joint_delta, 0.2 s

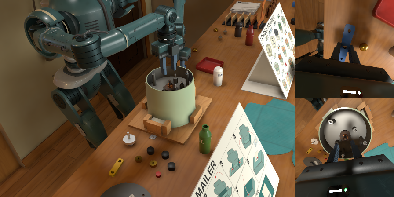R joints 97 21 -90 95 -83 92 -81, 445 -35 211, 0 0 -100, 41 91 0, 36. L joints 92 57 -120 122 -105 66 -22, 351 237 31, -1 1 -100, 100 0 -1, 25. Torso joints 391. Base. Camera 883 -836 761, -45 66 -60, 86 50 -10

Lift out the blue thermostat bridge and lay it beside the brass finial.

R495496495501492494499500 L473484483477470468510475 B500500500
